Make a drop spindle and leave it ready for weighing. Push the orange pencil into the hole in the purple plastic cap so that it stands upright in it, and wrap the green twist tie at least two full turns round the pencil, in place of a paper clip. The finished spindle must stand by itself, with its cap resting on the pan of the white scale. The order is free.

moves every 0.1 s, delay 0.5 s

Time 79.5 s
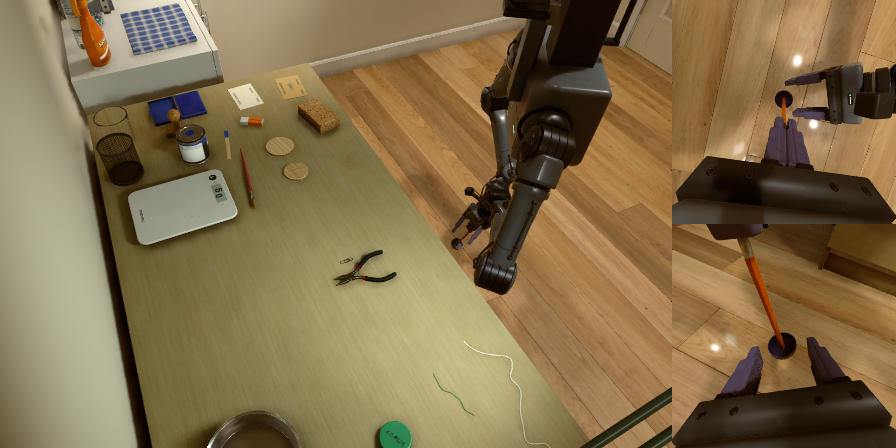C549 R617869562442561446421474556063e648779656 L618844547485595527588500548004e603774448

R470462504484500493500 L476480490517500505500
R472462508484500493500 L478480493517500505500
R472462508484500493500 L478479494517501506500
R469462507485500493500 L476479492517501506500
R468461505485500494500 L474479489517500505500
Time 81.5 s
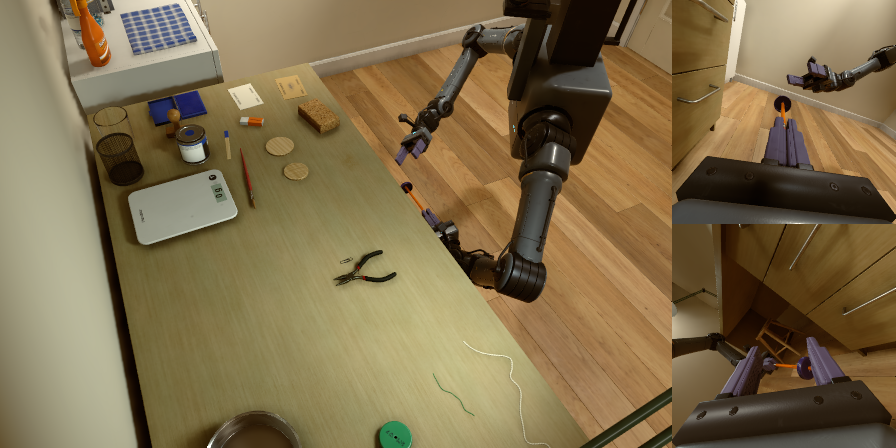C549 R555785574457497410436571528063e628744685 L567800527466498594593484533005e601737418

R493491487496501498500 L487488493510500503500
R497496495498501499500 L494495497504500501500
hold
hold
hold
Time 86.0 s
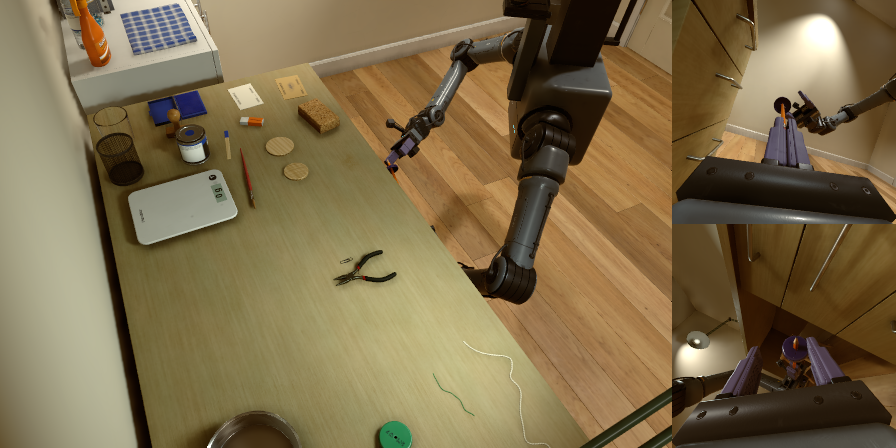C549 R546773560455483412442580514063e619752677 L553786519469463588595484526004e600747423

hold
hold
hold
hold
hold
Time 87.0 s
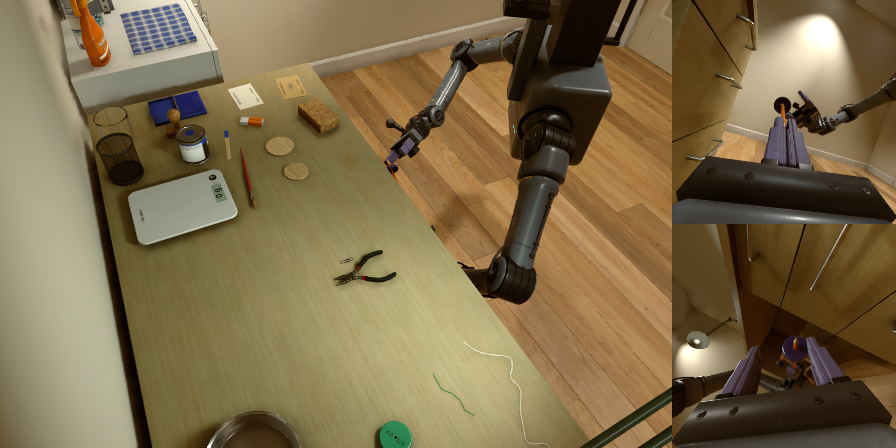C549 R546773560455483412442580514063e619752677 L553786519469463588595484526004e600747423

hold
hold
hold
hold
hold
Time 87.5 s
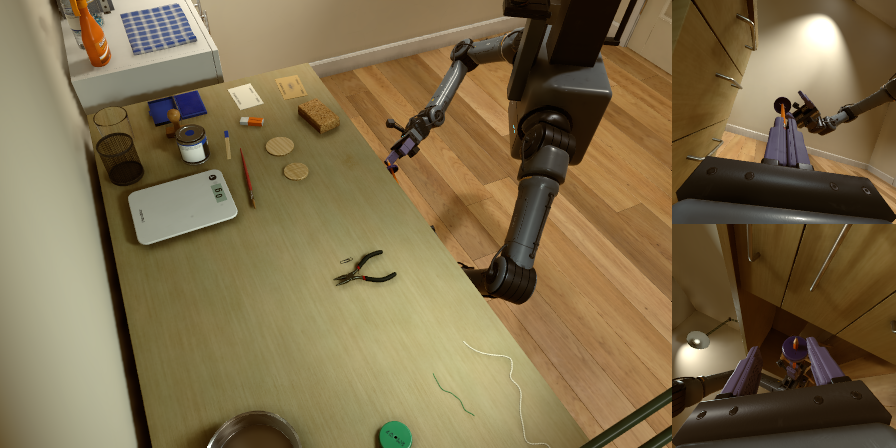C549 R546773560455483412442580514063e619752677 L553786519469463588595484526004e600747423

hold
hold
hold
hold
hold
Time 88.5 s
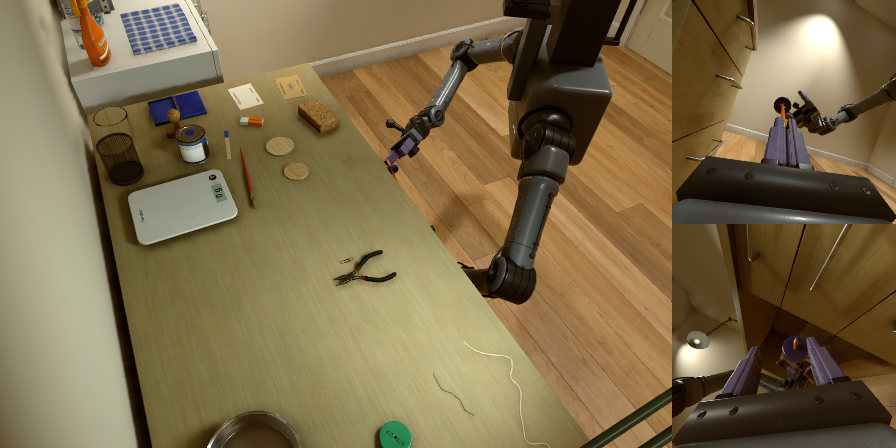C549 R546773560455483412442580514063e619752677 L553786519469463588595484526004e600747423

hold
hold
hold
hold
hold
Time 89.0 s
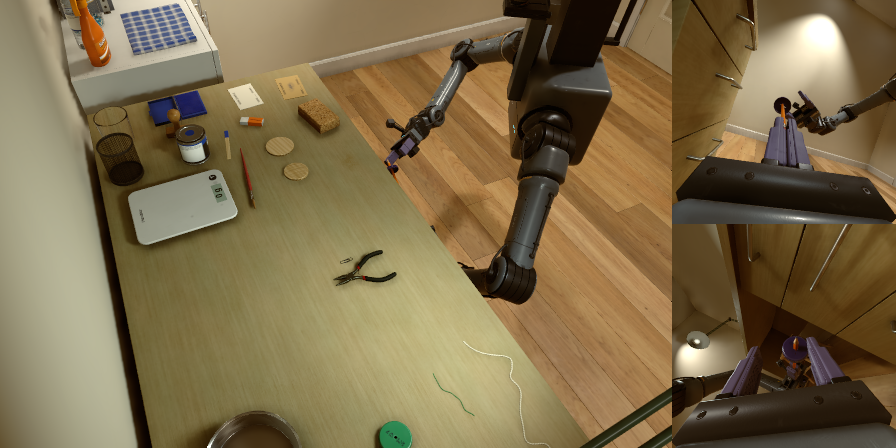C549 R546773560455483412442580514063e619752677 L553786519469463588595484526004e600747423

hold
hold
hold
hold
R496505495496500499505
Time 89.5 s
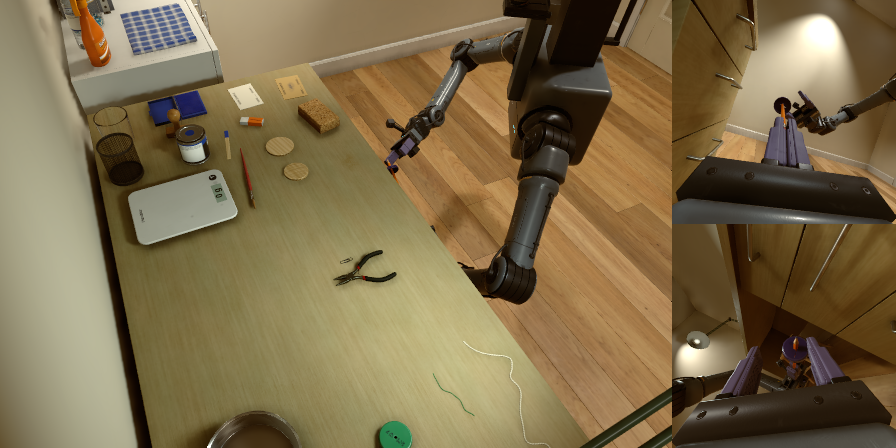C549 R546773560455483412442580514063e619752677 L553786519469463588595484526004e600747423

R491509489492501498500
R490508486492501498500
R491505487493501498500
R493501490
R495498492
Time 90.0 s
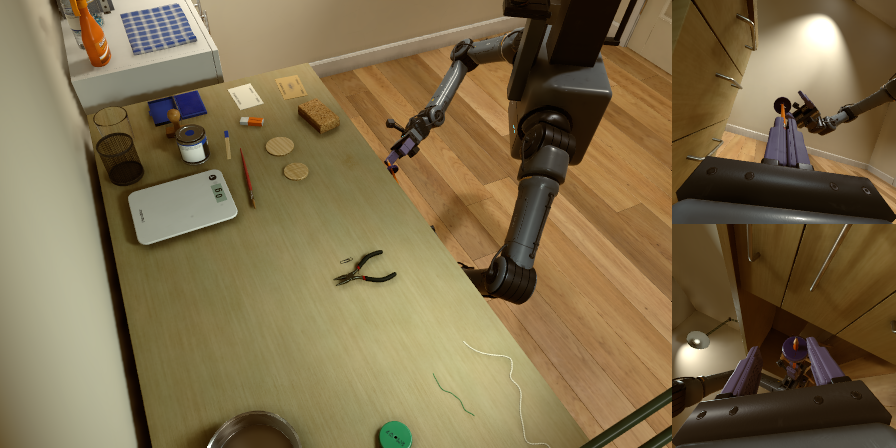C549 R545774560455481413443581512063e619753675 L553786520469463588595484526004e600747423

R497498496
hold
hold
R500500500500500500469
hold
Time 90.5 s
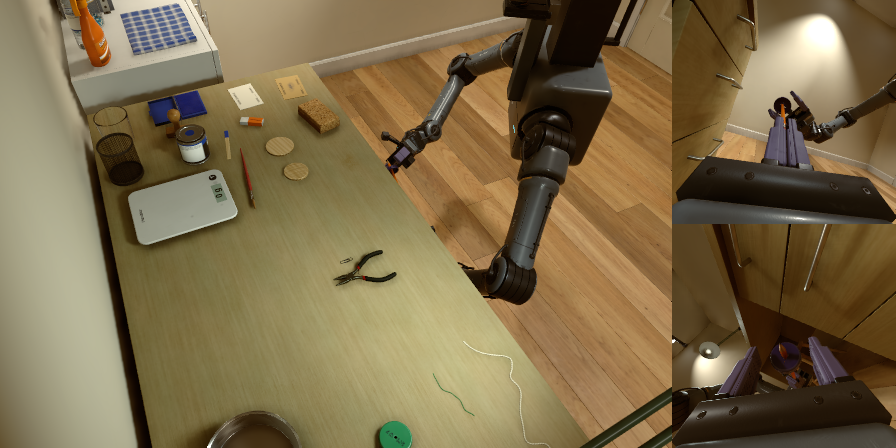C549 R540776553454474415445583505068e616760667 L553786519469463588595484526004e600747423

hold
hold
hold
hold
hold
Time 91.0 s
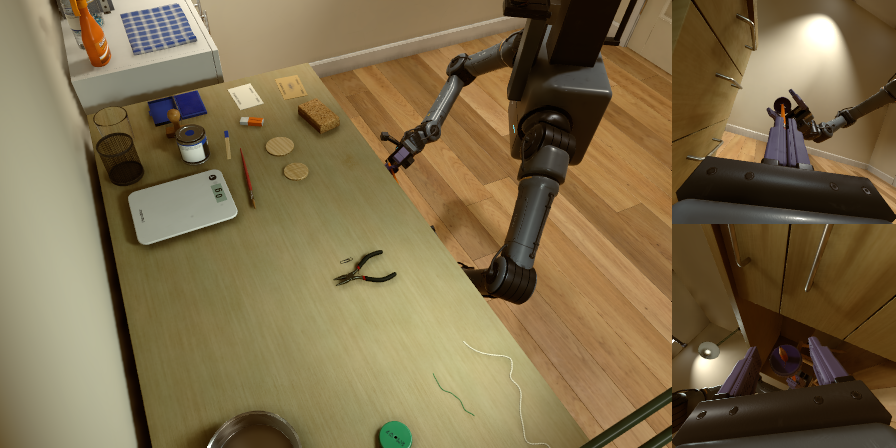C549 R540776553454474415445583505068e615761667 L553786519469463588595484526004e600747423

hold
hold
hold
hold
hold
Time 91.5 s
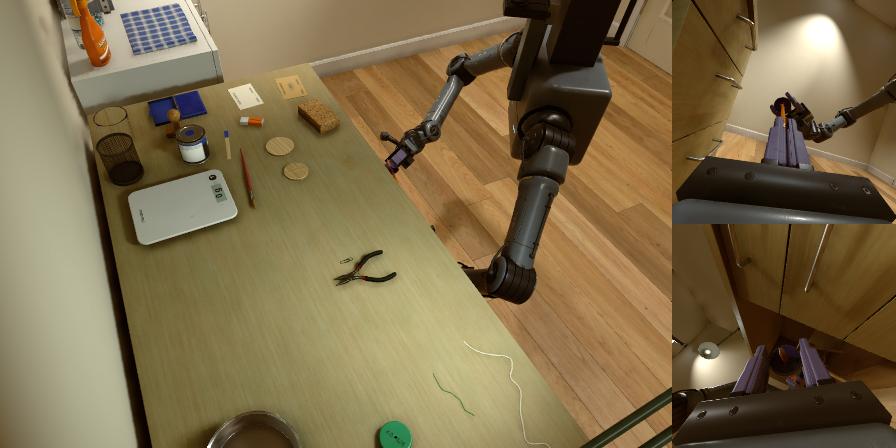C549 R540776553454474415445583505043e615760667 L553786519469463588595484526005e600747423

hold
hold
hold
hold
hold
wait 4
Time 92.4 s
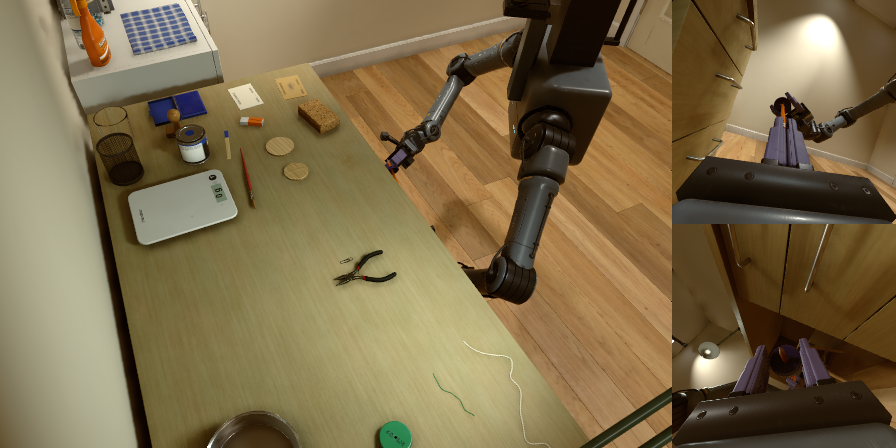C549 R540776553454474415445583505043e615760667 L553786519469463588595484526005e600747423

hold
hold
hold
hold
hold
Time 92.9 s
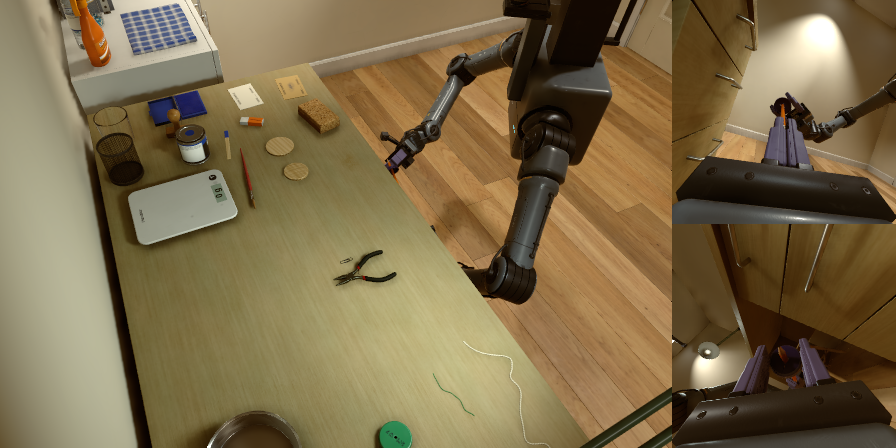C549 R540776553454474415445583505043e615760667 L553786519469463588595484526005e600747423

hold
hold
hold
L500500500500500500540
L500500500500500500540
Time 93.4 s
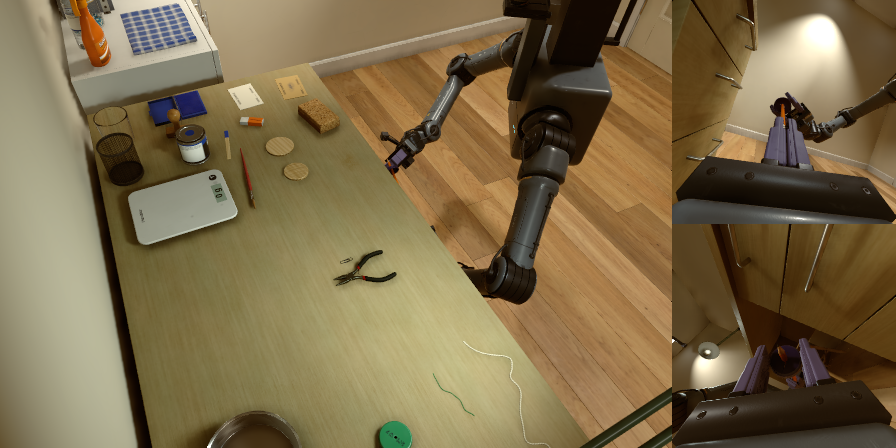C549 R540776553453474415445583505043e615760667 L553786519470463588595484526003e600747423

L500500500500500500540
L500500500500500500540
L500500500500500500540
L500500500500500500540
L500500500500500500531
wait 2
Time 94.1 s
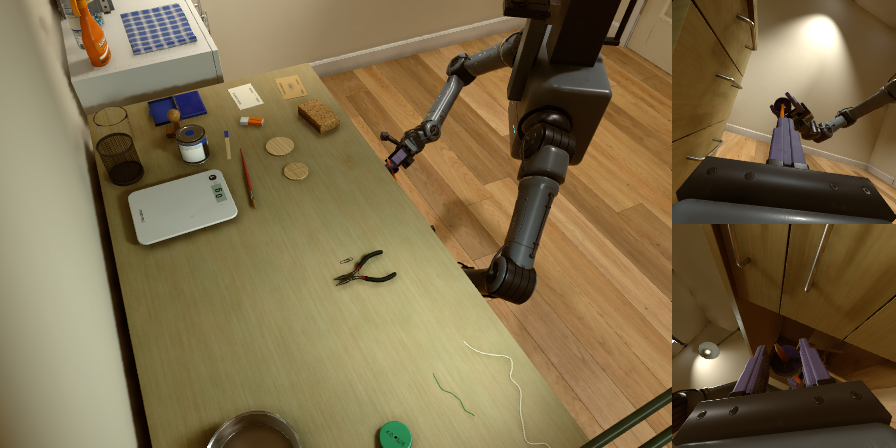C549 R540776553454474415445583505043e615760667 L553786519469463588595484526010e600747423

hold
L501499496
L504498488
L506498483
L507498482e502494495
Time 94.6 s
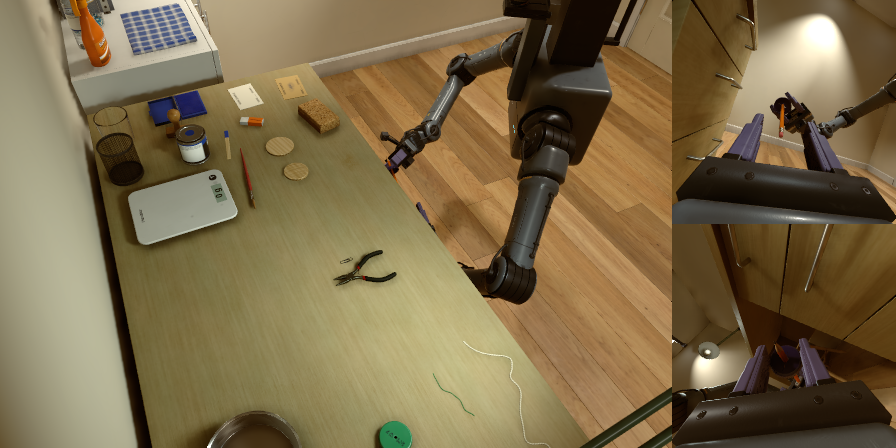C549 R540776553454474415445583505043e615760667 L553786519469463588595484526056e600747423

R500500499503500501500 L506498485
R500500499509500503500 L502498492
R500499499513500504500 L500499498
R500499500514500505500
R501500499515499505500
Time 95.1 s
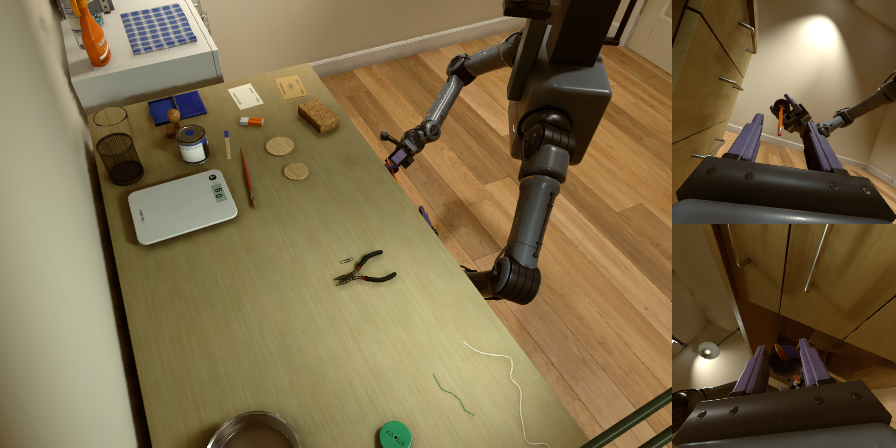C549 R540776553454474415445583505043e615761667 L556786513469463588595484526056e602744421

R501500498515499505500
R501500497514500505500
R501499498514500504500e491481507
R501499499515500504500
R500500500515500505500
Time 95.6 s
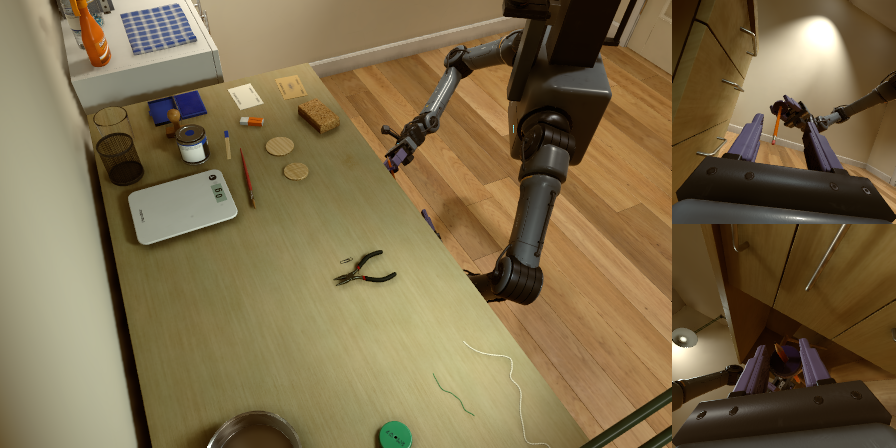C549 R540776552455491411439575523043e612753672 L556785511469463588595484526056e602743420

R500500500515499505500
R500499499515500505500
R500499499514500505500
R500499499514500505500
R500499500515500505500
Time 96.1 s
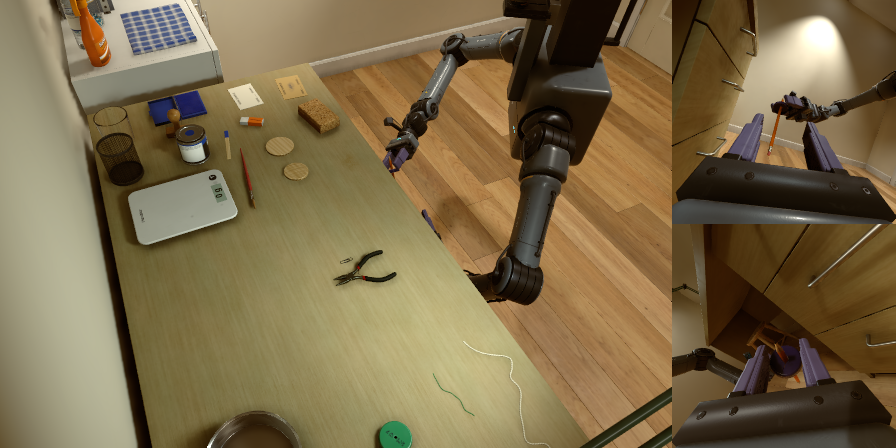C549 R541776551455512412432560543043e608744676 L556785511469463588595484526056e602743420

R500499500515500505500
R500500500514500504500
R500499500514499504500
R500499500515499505500
R500499500515500505500
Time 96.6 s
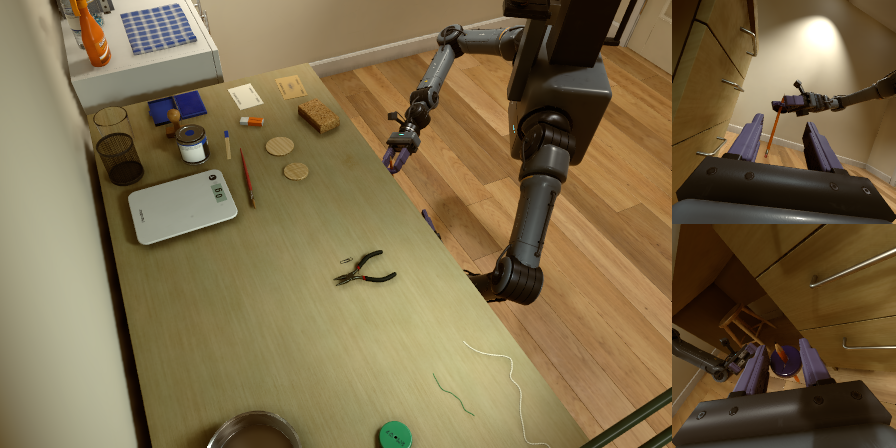C549 R541775551453532418427539557043e603736676 L556785511469463588595484526056e602743420

R500499500514500505500e484483491
R499499500513500504500
R499499500511500503500
R500499500506500502500
R501499500503500501500
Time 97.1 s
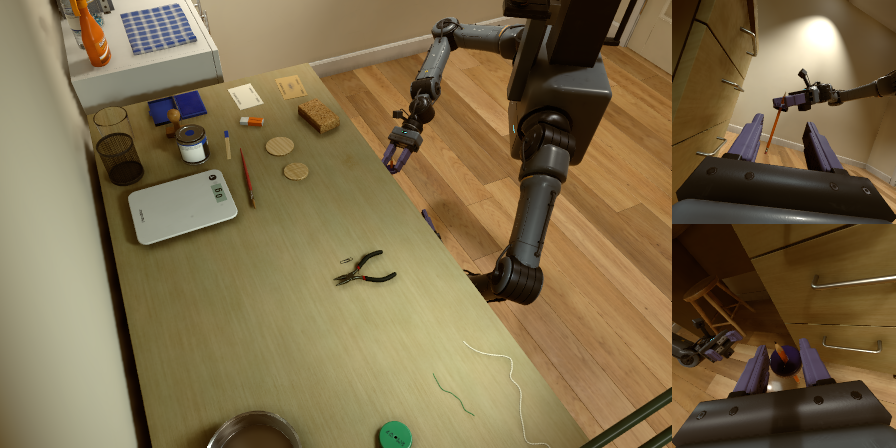C549 R541775551450549429424515564043e596729674 L556785511469463588595484526056e602743420

hold
R500500500
hold
hold
hold
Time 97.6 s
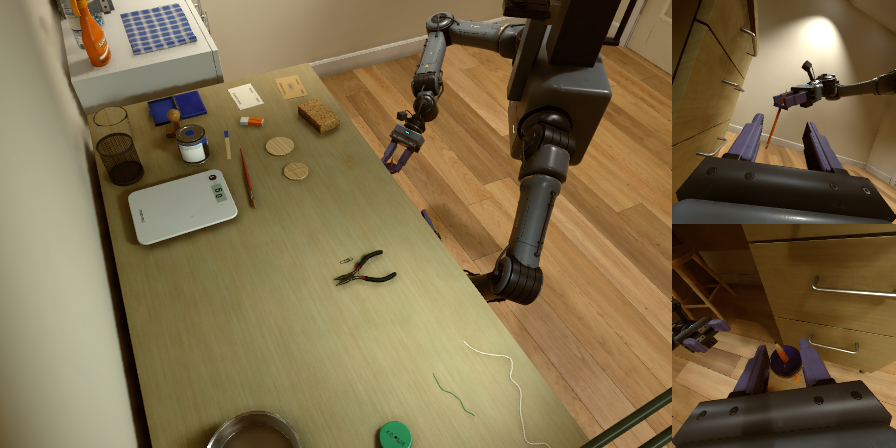C549 R541775551447557438424500565043e590723670 L556785511469463588595484526056e602743420

R500499500 L500499500
R500496500e501496500 L500496500e500497500
R500491500e501491500 L500491500e500492501
R500487500e501486500 L500487500e500487501
R499483500e500482500 L500483500e500484500
R499478500e500479501 L500478500e500480499
R500474500e500476501 L500474500e500476498
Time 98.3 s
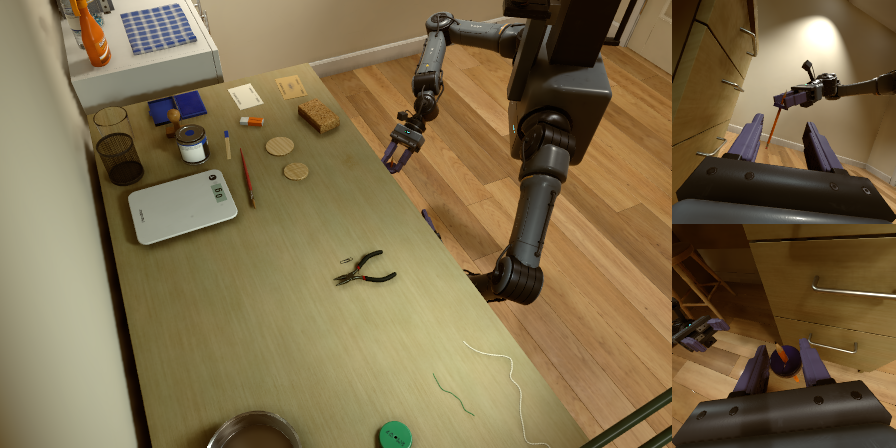C549 R541774551447557438424500565043e590722670 L556784511469463588595484526056e602742420

R500474500e500476501 L500474500e500476498
R500478500e500479500 L500478500e500479500
R501479500e500479500 L500479500e500480500
R501480500e500480500 L500481500e500481501
R500480500e500480500 L500481500e500481501
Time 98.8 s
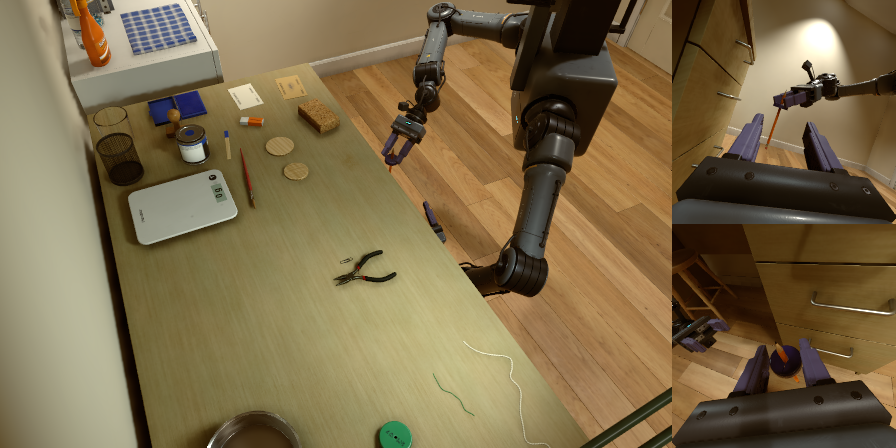C549 R541763551447557438424500565043e590711670 L556773511469463588595484526056e602731420

R499480500e500479500 L500479500e500480500
R500481500e500480500 L500480500e500481500
R500480500e500480500 L500480500e500481500
R500480500e500480500 L501481500e500481500
R500482500e500481500 L500482500e500482501
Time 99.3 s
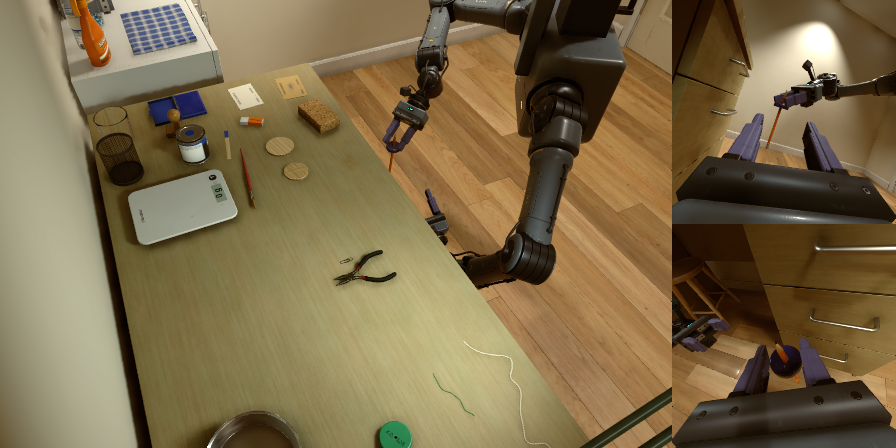C549 R541751551447558438424500565043e590699670 L556761511469463588595484526056e602719420

R500481500e500481500 L500481500e500482501
R500480500e500480500 L500479500e500480500
R500480500e500480500 L500479500e500480500
R500480500e500480500 L500480500e500481501
R500479500e500479500 L500479500e500480500
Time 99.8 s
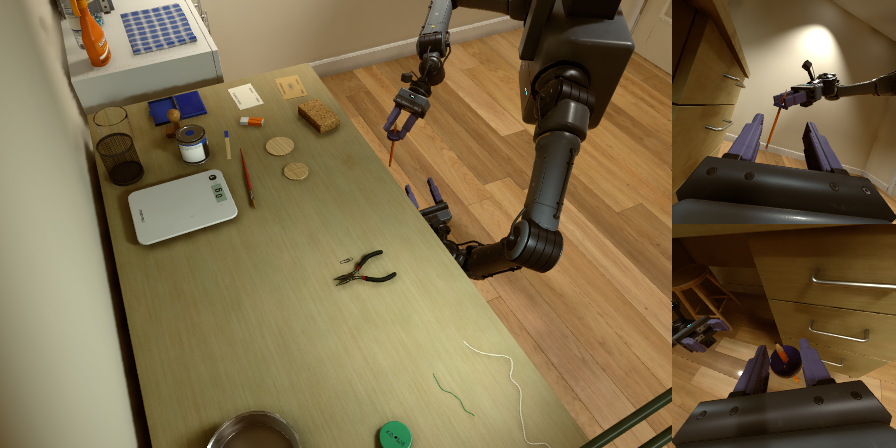C549 R541740551447558438424500565043e590688670 L556750511469463588595484526056e602708419

R500480500e500480500 L500480500e500481501
R500479500e500480500 L500480500e500480501
R500478500e500479500 L500479500e500479500
R500480500e500479500 L500480500e500481500
R500484500e501482500 L500484500e500484502
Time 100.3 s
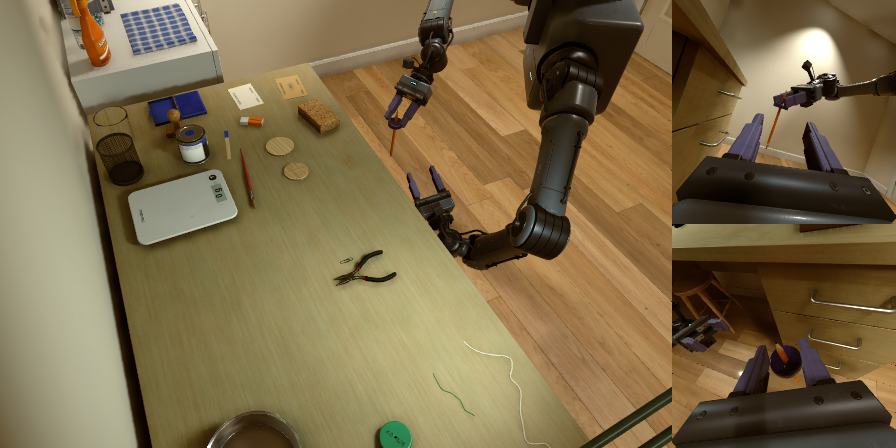C549 R541728551447558438424500565043e590677670 L556738511469463588595484526056e602697419

R500489500e501486500 L500488500e500488503
R500494500 L500493500e500494502
Le500498500
hold
hold
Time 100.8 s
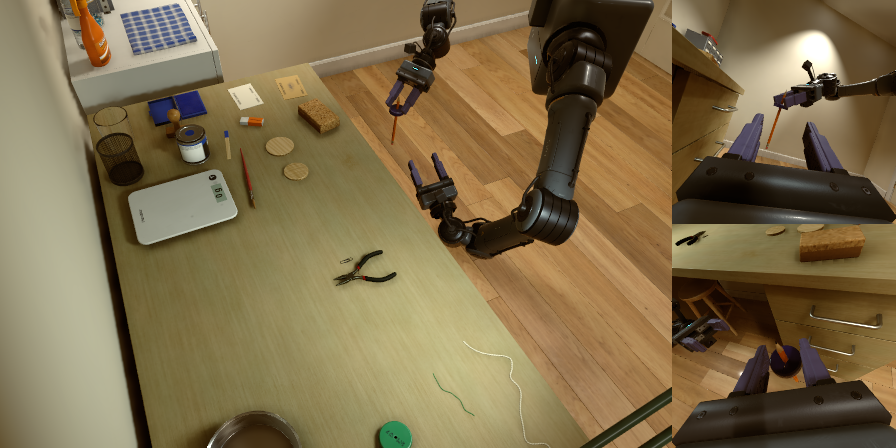C549 R541717551447558438424500565043e590666670 L556728511469463588595484526056e602686420

L500499500
hold
R500499500 L500499500
R500496500e501497501 L500496500e500497501
R500491500e501492501 L500492500e500492501
R500487500e500486500 L500487500e499488500
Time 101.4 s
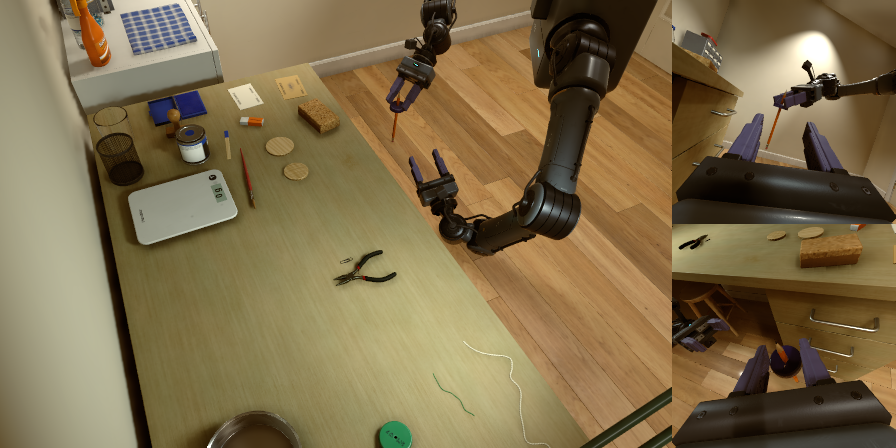C549 R541716551447558438424500565043e590664670 L556726511469463588595484526056e602684420

R500483500e500482500 L500483500e499484500
R500478500e500479500 L500478500e500479500
R500475500e500476501 L500475500e500476499
R500474500e499475500 L500473500e500475498
R500477500e500477500 L500476500e500478499
R500478500e500478500 L500478500e500479500
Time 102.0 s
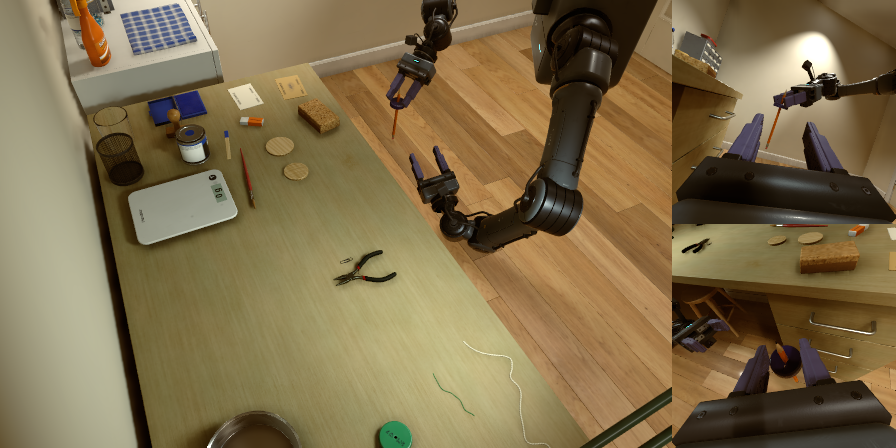C549 R541711551447557438424500565043e590658670 L556722511469463588595484526056e602678420

R500478500e500479500 L500479500e500479500
R500478500e500479500 L500478500e500479500
R500479500e500479500 L500478500e500480500
R500480500e500480500 L500480500e500481500
R500482500e500481500 L500482500e500482501
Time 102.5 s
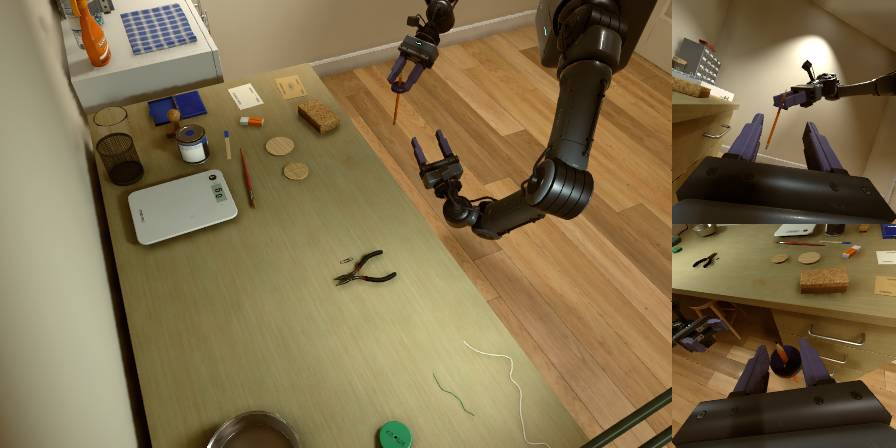C549 R541696551447558438424500565043e590645670 L556707511469463588595484526056e602665420

R500481500e500480500 L500481500e500481501
R500479500e500479500 L500479500e500480500
R500480500e500480500 L500480500e500481500
R500481500e500481500 L500481500e500482500
R500482500e500482500 L500482500e500483501
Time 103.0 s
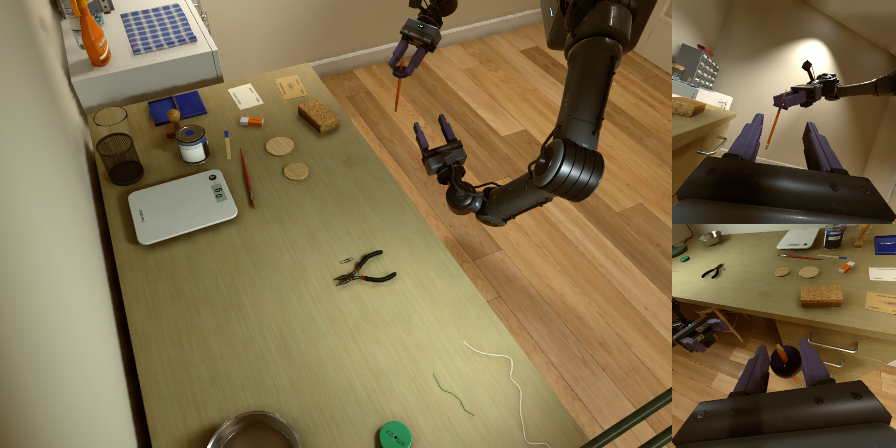C549 R541686551447558438424500565043e590633670 L556696511469463588595484526056e602653419

R500480500e500481500 L500480500e500481500
R500480500e500480500 L500480500e500481500
R500481500e500480500 L500481500e500482501
R500480500e500480500 L501480500e500481501
R500480500e500480500 L500480500e500480501
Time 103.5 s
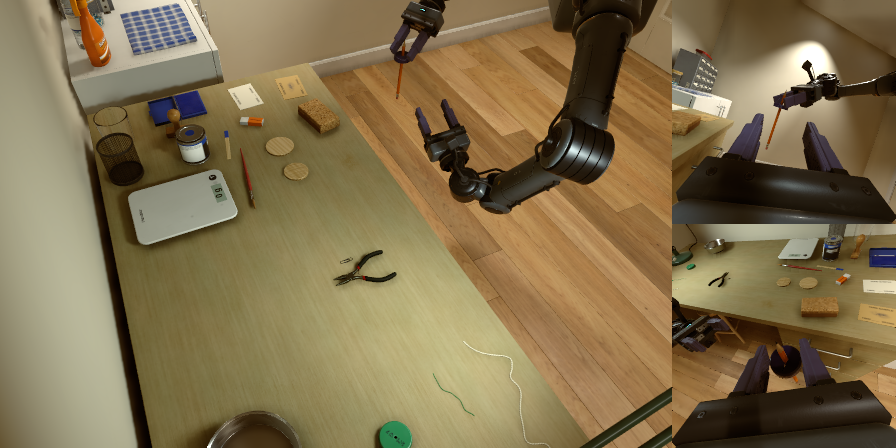C549 R541675551447558438424500565043e590622670 L556685511469463588595484526056e602642420

R500480500e501480500 L500481500e500481501
R500483500e501482500 L500483500e500484502
R500488500e501486500 L500487500e500488502
R500493500e500492500 L500493500e500493501
Re500497500 L500497500
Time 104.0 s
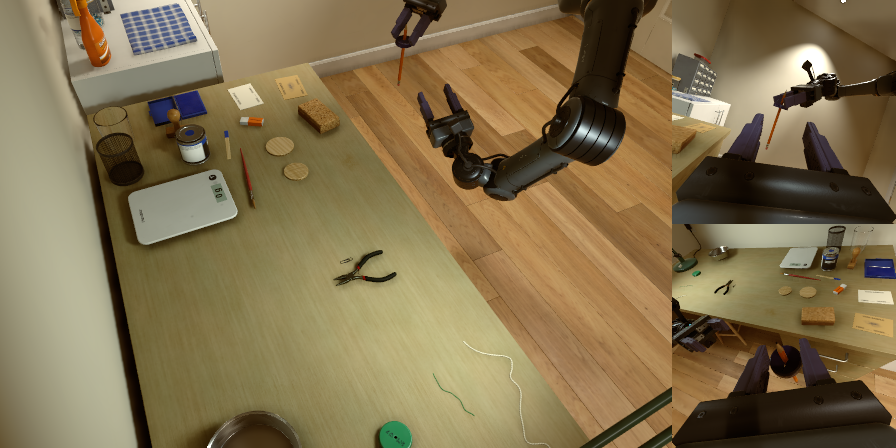C549 R541664551447558438424500565043e590611670 L556674511469463588595484526056e602631420

hold
R500499500
hold
hold
hold
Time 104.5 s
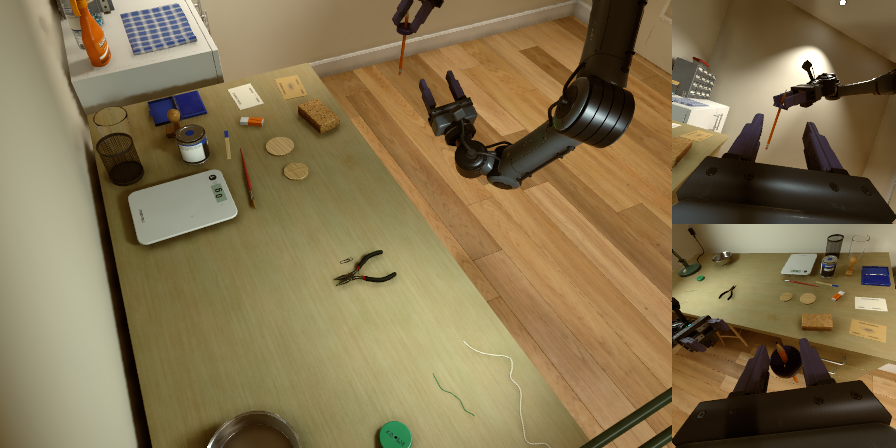C549 R541657551447558438424500565043e590605670 L556667511469463588595484526056e602625420

B502500502
B504501505
B506502508
B507503510
B508503512
B509502512
B508502510
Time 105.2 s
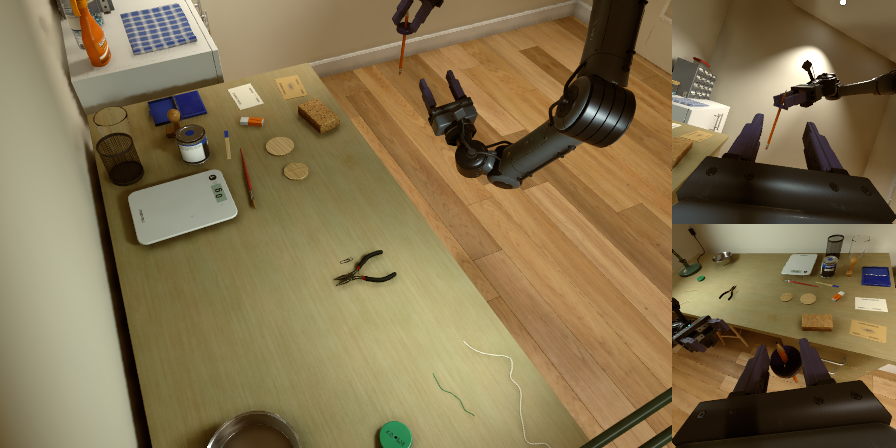C549 R540657551447558438424500564043e589605669 L556667510469463587595484527056e602625420

B506502508
B504501506
R501500500
hold
B500500500
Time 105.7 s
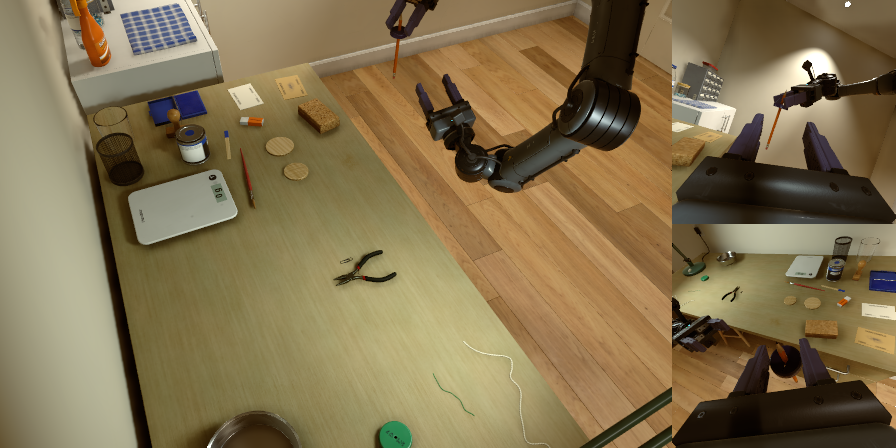C549 R535657545450558435421500561043e579605666 L552667505465463586594484531056e603625417

B501500501
B502501502
hold
B502500502
L501500500 B502500503
